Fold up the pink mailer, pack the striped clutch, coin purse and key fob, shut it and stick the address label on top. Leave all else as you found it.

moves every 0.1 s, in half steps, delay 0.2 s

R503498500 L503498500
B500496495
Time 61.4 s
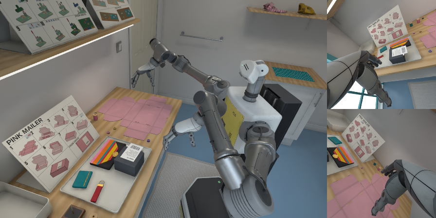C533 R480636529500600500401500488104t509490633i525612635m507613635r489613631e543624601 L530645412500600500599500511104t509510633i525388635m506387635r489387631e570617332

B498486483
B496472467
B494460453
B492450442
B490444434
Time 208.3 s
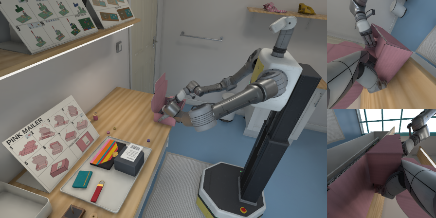C533 R528702588422559521470496405000t517541633i523554635m506555635r488556631e655671631 L510701532449584518471502404023t516467633i525427635m506428634r489429631e554619427

Rt493525489 L501508492t498490498i499510498r500501500
Rt493525489 Lt498489497m500504499
Rt493525489i497483492 Lt498489497i500511498
Rt493525489 L499508493t498488496i500513497m500505499
Rt493525489 Lt497487496
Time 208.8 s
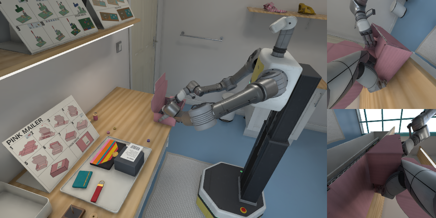C533 R529702588422559521470496405000t517541633i523554635m506555635r488556631e655671631 L510701532449584517471502404022t516465633i524426635m506428634r489431631e554618427

Rt493525489i495485493 Lt497486495i499513496m500506498
Rt493525489m500495497 Lt497486495i499513496
Rt493526488i494486493 Lt497485495i499514496
Rt493526489i493488494 Lt497484494m500506498
Rt493526488 Lt497483494i499515496
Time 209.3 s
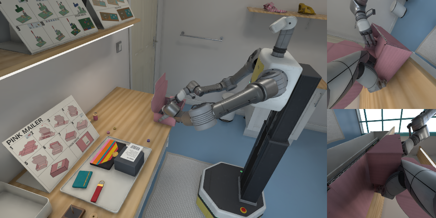C533 R529702588422559522470496405000t517540633i528552635m506555634r488556631e655672631 L510701532449585517471503404020t516465633i524427635m506429634r489431631e554618427

Rt493526489i495485493 Lt497482494
Rt492525489i498482491 Lt497481493i499516496m500507498
Rt492525489i499480490 L502506493500500500500t496481493
Rt492525489 L501506492507500496500t496481493i499516495
Rt492525489i497482491 L499508493513500494500t496481493m500507497
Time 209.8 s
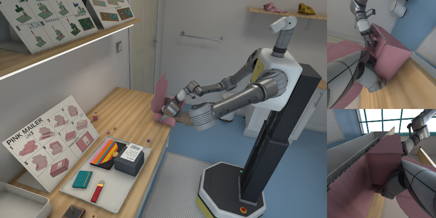C533 R528702588422559521470496405000t517541633i522554635m507555634r488556631e655671631 L510701532449584518471503404020t516464633i524427635m506429634r489431631e554618427

Rt492525489i497483492 L500506494510500497500t496481493
Rt492525489i496484492 L500506494t495481493r500504499
Rt492525489 Lt495482493
Rt492525489 Lt495482493m499508497
Rt492525489i495486493 Lt495482493r500504499
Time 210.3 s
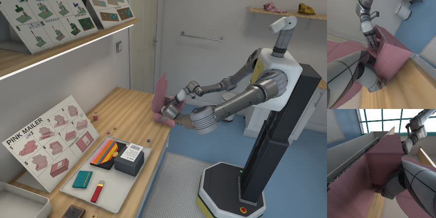C533 R528702588422559521470496405000t517541633i525553635m507555634r488556631e655671631 L510701532452584524471510405019t516464632i525428635m507429634r489431631e556621425

Rt492526489 Lt495480493i498517495m500510497
Rt492526489 L500506494506500498500t494480493
Rt492526489 L499504493516500494500t494480493
Rt492526489 L501504492519500494500t494480493m499509497r500504499
Rt492526489m499496498 Lt494479492
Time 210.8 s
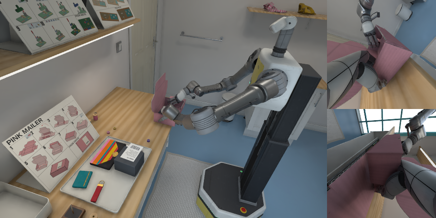C533 R528702588422559521470496405000t517540633i527553635m507555634r488556631e655672631 L510701532453584526471514405018t516464632i525429635m507430635r489432631e556621424

Rt492526489r501498500 Lt494480493m499509497r500505498
Rt492526489 L502502499502500499500t493480493i499513496
Rt492526489i494486493 Lt493480493
Rt492526489 Lt493480493
Rt492526489i494485493r500497499 Lt492480493
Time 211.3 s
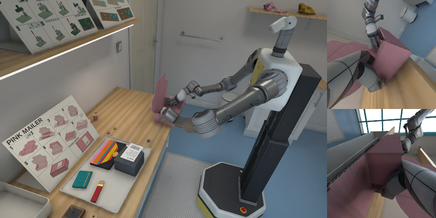C533 R528702588422559521470496405000t517540633i527553635m506555634r489556632e655671631 L510701531455583532471520406013t517462632i525434634m506433634r489432631e558624422

Rt492526489i495484492 L502502499504500499500t492481493
Rt492526489 L500502497513500494500t492481493
Rt492526489 L500502497520498493500t491480492m500509496
Rt492525489i496483491 L500500497515498495500t491480493
Rt492525489 L502500499t491481493
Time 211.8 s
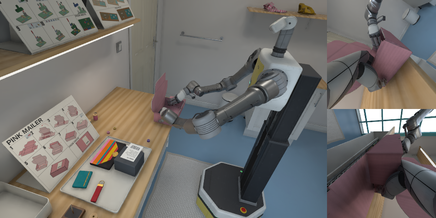C533 R528702588422559521470496405000t517540633i524553635m506555634r489555632e655671631 L510701531457582537472526408010t517461632i525436634m506434634r489432631e559624422

Rt491525489 Lt491482493i499507498r500506498
Rt491525489 Lt491483493m499508497
Rt491525489 Lt491482493
Rt491525489 L503500503500500503500t491482493
Rt491525489 L505502506489498515500t491482493i499509497
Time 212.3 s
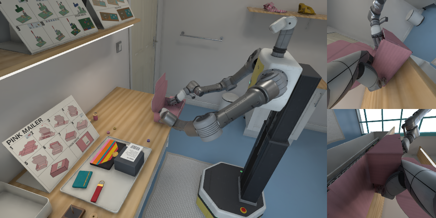C533 R528702588422559521470496405000t517540633i524553635m506555634r489555632e655671631 L510701530457581540472530409006t517459632i524439633m506436634r489432631e560627420

Rt491525489 L505502509477496528500t491481493
Rt491525489 L504502507471496533500t491481493m500507497
Rt491525489r500497499 L501504507475498535500t491480492i498509496m500507497
Rt491525489 L500508506492498536500t491480492i498510496
Rt491525489 L498512501506498534500t491480492
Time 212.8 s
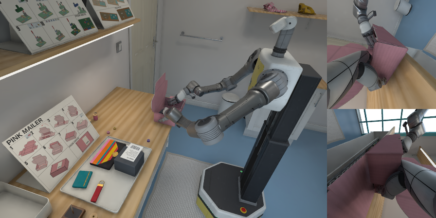C533 R528702588422559521470496405000t517540633i524553635m506555634r489555632e655671631 L510701531441577525470508405004t517459632i525440634m506438633r489436630e563631420

Rt491525489m500496499 L500522497507498523500t491479492r500501500
Rt491525489 L497530497t491479492i499511496
Rt491525489r500497499 L497532497t502476490i499510496m500505498r500500501
Rt491525489 Lt502475490
Rt491525489 L497528497502502509500t502475490
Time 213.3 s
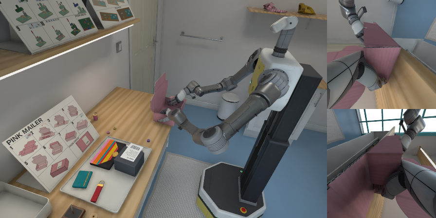C533 R529702588422559522470496405000t517540633i524553635m506555635r489555632e655671631 L509702532428566524471503404004t517460632i524440633m506439633r489437629e571645420

Rt491525489 Lt502475490r500502500
Rt491525489 Lt502476490
Rt496517494i497488495m500498499 Lt502482494i499507498m500504499r500501500
Rt498505499i499496499m500499500r500499500 Lt500495498i500502499m500501499r500500499
Rt500499500i501500500m500501500r500501500 Lt500501500i500499500m500499500r500499500
Ri501501500 Lr500498500
Rm500501500r500501500 Li500499500m500499500
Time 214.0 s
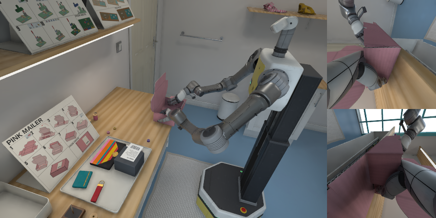C533 R529702588422559522470496405000t517540633i523554635m506555635r489555632e655671631 L510702532429566523471502404005t517460633i525440634m507438634r489437630e570644421

Rt500500499i500501500m500501500r500502500 Lt500500499i500499500m500499500r500498500
Rt500497500i500503500m500504500r500504500 Lt500502499i500497500m500496500r500496500
Rt499493500i500507498m500510500r500507499 Lt499508500i500492501m500492501r500492500
Rt498488501i500515500m500512500r500508499 L495522497t498513501i500487501m500489501r500489501
Rt497484500i500515500m500513500r500512500 Lt498514501i500485501m500487501r500488501
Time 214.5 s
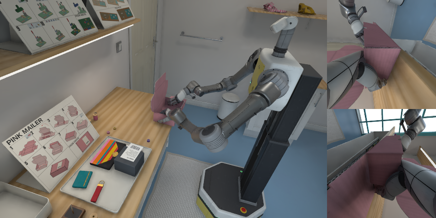C533 R529702588423560522470496405003t516537633i524556635m506557635r489557632e655671631 L510703532430568522471502404010t517463632i525437634m507436633r489434630e569642421

Rt498488500i500514501m500512500r500515500 Lt498513501i500486501m500487501r500489501
Rt499495500r500510500 Lt498511501i500488501m500489501r500490500
Rt500501500m501504500r500506500 Li500493500m500493500
Rt500503500
Rt501503500
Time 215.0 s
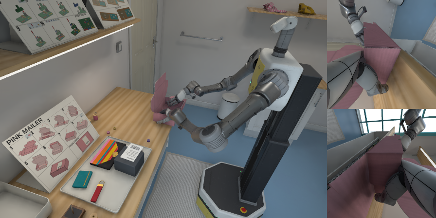C533 R529702588423560521470496405040t514520634i524576635m506576635r489575631e655671631 L510703531430568522471502404049t513482634i525416636m507417635r489416631e569642421

Rt500503500
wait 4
L495514497
L493488498506504513500
R502500499 L493456501504506507500
R503492497 L503428503498506486500
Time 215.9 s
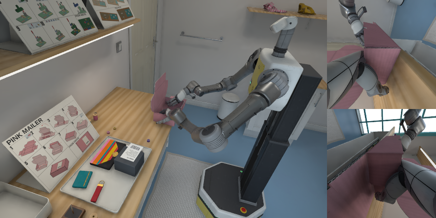C533 R529702588422559521470496405036t514525634i524577635m507577635r489577631e655671631 L510703531430568522471502404055t513485634i525413635m507413635r489413631e569642421

R506478500 L518420500490504464500e420340508
R508444503 L524426500484500453500e417312535
R511416504 L526440506481500450500e427308560
R513418512e492484515 L524462516484498453500e441330588
R515430524e499474533 L525482526486498459500e451342618
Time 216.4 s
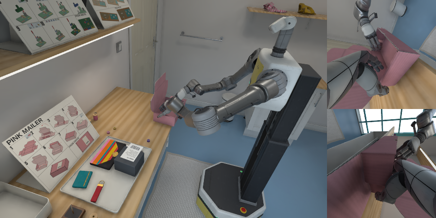C533 R529696588422559522470496405036t514525634i524577635m507577635r489577631e655670633 L512688532447582520469503405056t513485634i525413635m507413635r489413631e555613422

R518444521496502498500e501470538 L527494532487498464500e462332665
R516464513490506495500 L521492527488496471500e485326706
R517484504486510493500 L505484515490494479500e507364686
R518490500483510493500 L508482509489496481500e513430626
R519492494483510493500 L515492511490498479500e506484569
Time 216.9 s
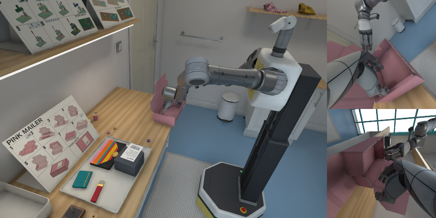C533 R533679592424561521468493405036t514525634i524577635m507577635r489577631e656665640 L520684539479597509471503404056t513485634i525413635m507413635r489413631e544571455

R520488493479512491500 L517512514492498478500e498518544
R527484495470518486500 L521542521493498480500e491550539
R534484500464524483500 L522572526495500485500e485582526
R537482500462526480500 L517592523e484604509
R537480497460524481500 L509586511
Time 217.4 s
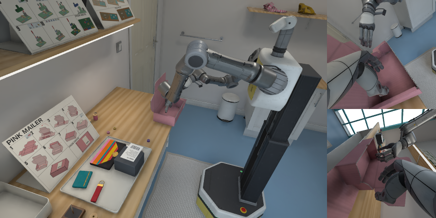C533 R539677592432572516456478413036t514525634i524577635m507577635r489577631e661668636 L524686543497600501473500404056t513485634i525413635m507413635r489413631e545567474

R539482496462524483500 L504556502
R540482497462526483500 L503530497
R540482500462526480500 L502520499
R537482500462524480500 L502520499
R534484500460524481500 L500520497m500499501
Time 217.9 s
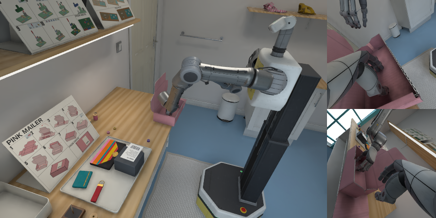C533 R550672591448585501432459439036t514525634i524577635m507577635r489577631e668675628 L526704546500600500473500404056t513485634i525413635m507413635r489413631e543585476

R527488501469520485500
R513494500485510492500 Lt500498500
Li501498501m500498501
Lt500497500
hold
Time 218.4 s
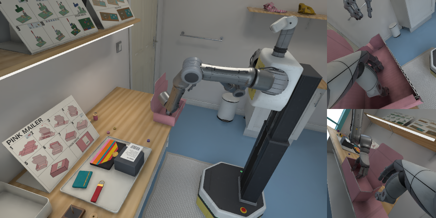C533 R559669591459590483417456466036t514525634i524577635m507577635r489577631e673679622 L526704547500600500473500404056t512487634i525414635m507414635r489413631e543586476

Lt501497500i500497501m500497501
Lt501496500
R497500500
Lm499497501
R497500500 Li500497501
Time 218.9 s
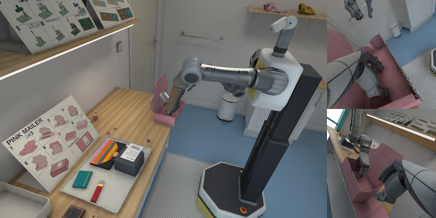C533 R558669591459590483417456466036t514525634i524577635m507577635r489577631e673679622 L526704546500600501473501404056t513486634i525414635m507414635r489413631e543586476

Lt501496500
Li500496500
Lt501495500
Rt499497501i500504501m499497499r500499500
Rt498487503i498516503m499483488r499489495 Lm500498501
Rt496478502i495523502m499474470r499474478
Rt496472498i493528497m500476453r500469456
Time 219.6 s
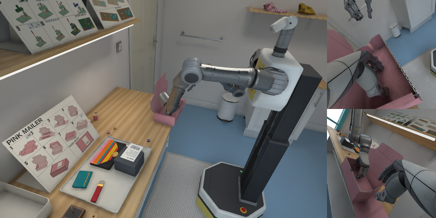C533 R558669591459590483417456466037t514524634i524578635m507576635r489577631e672679622 L526704546500600501473501404056t513486634i525414635m506413635r489413631e543586476

Rt497478496i494519496m501490463r500480452 Lt501495500
Rt498487497m501498483r501494466
Rm501499494r501499488 Lm501498501
Rt500499500m500499496r501500495
Lt501494500i500496500
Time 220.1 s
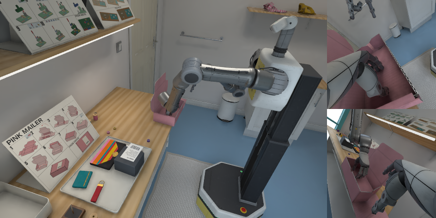C533 R558669591459590483417456466073t509491633i517611634m506548584r488543577e672679622 L526704546500600501473501404056t513486634i525414635m506413635r489413631e543586476

Li500496501
Lm500498502
Rt500501501i500498501 Li500496501
Rt501504500i500492501
Rt501507501i500488501
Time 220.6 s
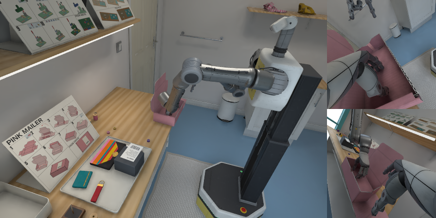C533 R558669591459590483417456466073t509490633i516612634m506547581r489543572e672679622 L526704546500600501473501404056t513485634i525414636m507413635r489413631e543586476

Rt502509500i500488500 Li500495500
Rt502510500i500490498
Rt502510499i500490495
Rt502510496i500490492 Lt501494501
Rt502510493i500491490 Lm500498501
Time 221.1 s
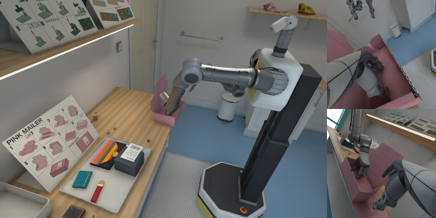C533 R558669591459590483417456466051t511503634i516594634m506547581r489543572e672679622 L526704546500600501473501404056t513485634i525413636m507413636r489413631e543586475

Rt503510491i500496495
Rt501504495i500497497 Li499499500m500498501
Rt501503496
Rt501502498 Li499500500
R500500500 Lt501495499
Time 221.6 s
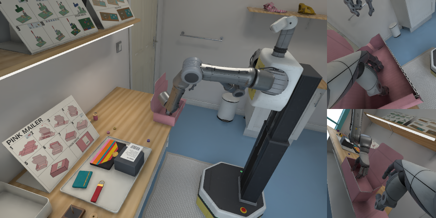C533 R558669591459590483417456466032t514517625i517583624m506547581r489543572e672679622 L526704546500600500473500404057t513485635i525411636m507413635r489413631e543586476

Rt499501502i500497499m500500499r500501499 L502522496i500501499
Rt500505501i501493498m500500497r500500497 Lm500498501
Rt500501499i500501500m501500500r499500500 Li500502500
Rm500500501r500500501
Ri499504501
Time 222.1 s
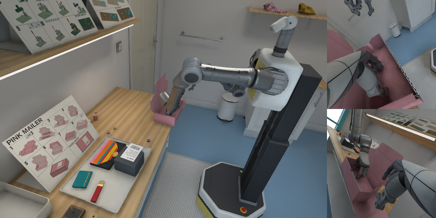C533 R558669591459590483417456466026t515521624i517578622m506547579r489543570e672679622 L526704546499600500473500404057t513486634i525411635m507413635r489413631e543586476

Lt501493499i499502500
Lt501493500i499503500
hold
R486512496502488499500
R469530492503468497500e465470548 Li500504500m500497501
R458542491503456495500e450456564
R454544492503454495500
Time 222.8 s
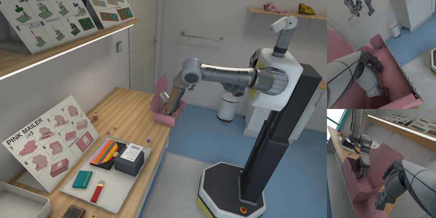C533 R557670590460590482418456462029t515519622i516582623m506547580r489544571e671678624 L526704546499600500473500404057t513486634i525411635m506413635r489413631e543586476

R457544492503458495500 Li500505501m500497502
R460548490503462495500 Lt501492500
R467562486502472496500
R477578483 Li500505500m500496501
R482564476
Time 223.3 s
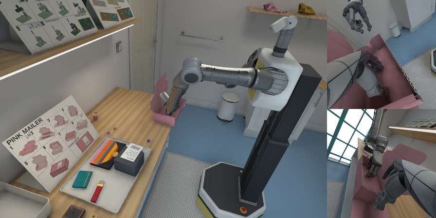C533 R546683587474592472437462432029t515519622i516582623m506547580r489544571e656667637 L526704547500600501473501404056t513486634i525412636m507414635r489413631e543586476

R478530469 Lm500496501
R476504463
R479500460 Li500506499
R485500458e480514470 Lm500495501
R491500455
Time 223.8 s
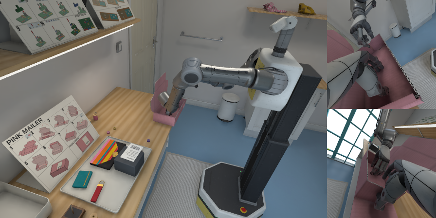C533 R540695580476593471441462429029t515519622i516582623m506547580r489544571e649669632 L526704547500600501473501404056t513485634i525412636m507414635r489413631e543586476

R500500487
R507498536 Li499501500
R517500559
R522500553 Li499500500
R522486531 Lm499497502
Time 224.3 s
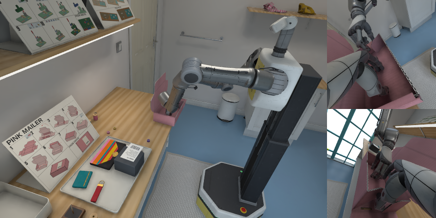C533 R539695576476593471441463429029t515519622i516582623m506547580r489544571e647670629 L526704546499600500473500404054t513484634i525416635m507412635r489413631e543586476

R518464511 Lt501494500i500499501
R514450504 Li500498501
R513446502
R518458506498508501500 Lt501495499i500497500
R528480511497524503500e548524485
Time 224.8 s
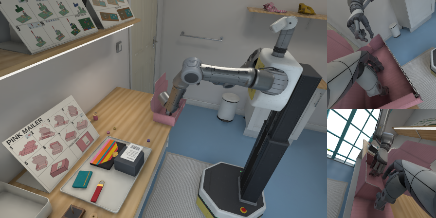C533 R544688584476593471441462429029t515519622i516582623m506547580r489544571e652667636 L526704546500600501472500404054t513484634i524416635m506413635r489413631e543586476

R534494515495534504500e568540465 Li500496500
R536498517495538504500 Lt501495500i500495500
R533500517495538504500
R534500515495538504500 Li501495500
R534500515495538504500 Li501497501
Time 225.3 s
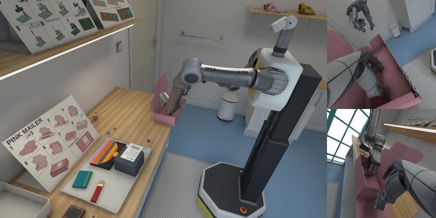C533 R551682588467591475427459445029t515519622i516582623m506547580r489544571e666673631 L526704546500600501472501404054t513485633i524415635m506413635r489413631e543586475

R534500515495538504500
R530518522497534503500
R524544534500526503500 Li500499500
R521570546503518503500 Lt501496501
R519586555504514502500
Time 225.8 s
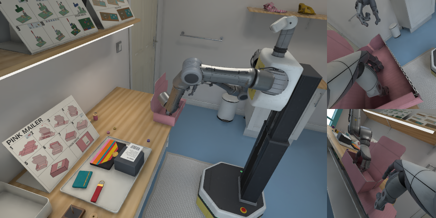C533 R560682593457589484415454474029t515519622i516582623m506547580r489544571e682683613 L526704546500600501472501404056t513485634i525412636m506413635r489413631e543586476

R514594556504510502500e539500485
R509596550503506503500 Li501500500
R493572538501504502500
R471532525
R465504514 Lt501496500i500501500m500496501
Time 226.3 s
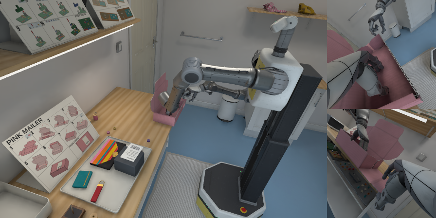C533 R564705607454588491414453483029t515519622i516582623m506547580r489544571e694683609 L526704546499600500472500404056t513485634i525412635m506413635r489413631e543586476

R471496509
R483490504
R493478501500498500500 Lt501497499
R499468498500494500500
R496462498500492500500 Li499501500
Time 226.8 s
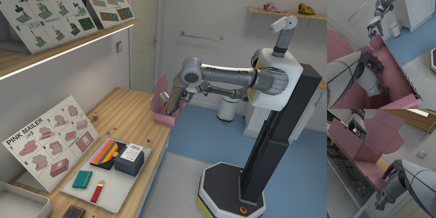C533 R557708612454588491413453484029t515519622i516582623m506547580r489544571e688683612 L526704546499600500473500404056t513485634i525412635m507413635r489413631e543586476

R489454496500492500500
R482446492500490500500
R478444484500488500500t500501500 Lt501496501i499502501
R478446477500488500500
R480448470500488500500
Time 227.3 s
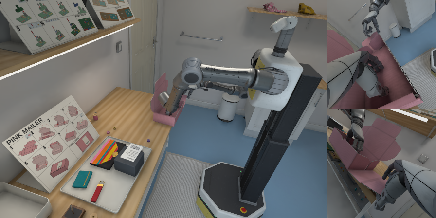C533 R555697611454588488415453478030t514519622i516582623m506547580r489544571e684680620 L526704547500600501472501404056t513485633i525412635m506413635r489413631e543586476

R478450466500488500500e459494517
R477454461500488500500t500503499e454496508 Lm500496501
R478458459500492500500e454498502
R483470467500494500500e466498500
R493486485e483498502 Li499502500
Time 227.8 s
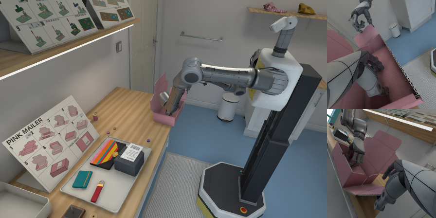C533 R549683603456588483418453468030t514518622i516582623m506547580r489544571e674677625 L526704547500600501472501404056t513485634i525413636m506413635r489413631e543586476

R497496497
Li499502499
hold
R493494485
R483484462t500502500
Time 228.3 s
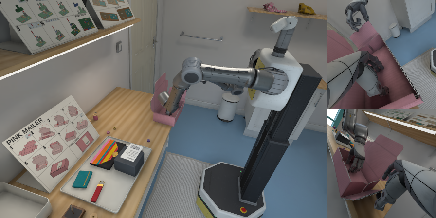C533 R547679599456588482419453466029t515520622i516582623m506547580r489544571e670677625 L526704547500600500472500404056t513485634i525413636m506413635r489413631e543586476

R476478447 Lt501496499
R475478443
R477484443498500501500 Lm500497502
R479492442497500505500 Li500501501
R479502442t500501501
